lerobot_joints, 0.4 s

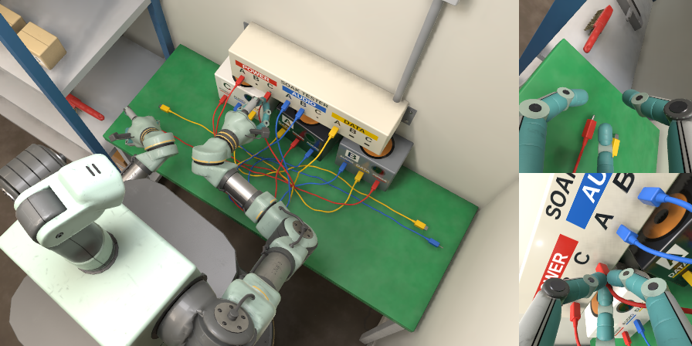R joints 43 -2 -85 89 0 -98 -67, 556 127 219, 96 10 -28, -27 -3 -96, 3, tips 0 -7 145, 9 5 146, -9 5 147. L joints -8 8 -1 108 -12 -108 -68, 339 444 69, 17 80 -57, 12 56 82, 45, tips 0 30 146, 27 -15 147, -26 -15 146. Torso joints 486. Base. Camera 60 -323 1372, 27 26 -93, 63 -77 -3
{"right_j1.pos": 43.0, "right_j2.pos": -1.7, "right_j3.pos": -84.6, "right_j4.pos": 89.1, "right_j5.pos": -0.4, "right_j6.pos": -98.4, "right_j7.pos": -66.7, "right_grip.pos": 2, "right_thumb_x.pos": 0.0, "right_thumb_y.pos": -7.1, "right_thumb_z.pos": 144.6, "right_index_x.pos": 9.4, "right_index_y.pos": 5.3, "right_index_z.pos": 146.4, "right_middle_x.pos": -9.0, "right_middle_y.pos": 5.2, "right_middle_z.pos": 146.6, "left_j1.pos": -8.2, "left_j2.pos": 8.0, "left_j3.pos": -1.0, "left_j4.pos": 108.1, "left_j5.pos": -11.9, "left_j6.pos": -107.6, "left_j7.pos": -68.3, "left_grip.pos": 32, "left_thumb_x.pos": 0.0, "left_thumb_y.pos": 30.0, "left_thumb_z.pos": 146.3, "left_index_x.pos": 26.7, "left_index_y.pos": -15.4, "left_index_z.pos": 146.5, "left_middle_x.pos": -26.2, "left_middle_y.pos": -15.5, "left_middle_z.pos": 146.4, "t1.pos": 486.1, "forward.pos": 0.0, "left.pos": 0.0, "turn_left.pos": 0.0}

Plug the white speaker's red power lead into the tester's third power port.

{"right_j1.pos": 43.6, "right_j2.pos": -1.8, "right_j3.pos": -84.3, "right_j4.pos": 88.7, "right_j5.pos": -0.1, "right_j6.pos": -98.0, "right_j7.pos": -67.0, "right_grip.pos": 0, "right_thumb_x.pos": 0.0, "right_thumb_y.pos": 3.6, "right_thumb_z.pos": 139.5, "right_index_x.pos": -8.5, "right_index_y.pos": -5.5, "right_index_z.pos": 134.6, "right_middle_x.pos": 10.2, "right_middle_y.pos": -5.6, "right_middle_z.pos": 133.8, "left_j1.pos": -8.0, "left_j2.pos": 8.0, "left_j3.pos": -1.1, "left_j4.pos": 107.9, "left_j5.pos": -11.9, "left_j6.pos": -107.6, "left_j7.pos": -68.3, "left_grip.pos": 32, "left_thumb_x.pos": 0.0, "left_thumb_y.pos": 29.5, "left_thumb_z.pos": 146.3, "left_index_x.pos": 26.4, "left_index_y.pos": -15.3, "left_index_z.pos": 146.4, "left_middle_x.pos": -25.9, "left_middle_y.pos": -15.6, "left_middle_z.pos": 146.4, "t1.pos": 486.1, "forward.pos": 0.0, "left.pos": 0.0, "turn_left.pos": 0.0}
